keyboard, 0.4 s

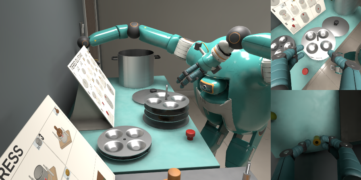R -285 444 1281, 2 100 1, -9 1 -100, 28, tips 0 -22 146, 12 22 146, -12 23 146. L 191 284 816, -54 74 41, 69 11 72, 64, tips 0 41 146, 12 -40 147, -12 -40 147. Base. Camera 1356, -1 36 93, 100 2 0

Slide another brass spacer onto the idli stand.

R> f6 x14 thumb 0 6 0 index 0 -4 0 middle 0 -4 0 L> r2
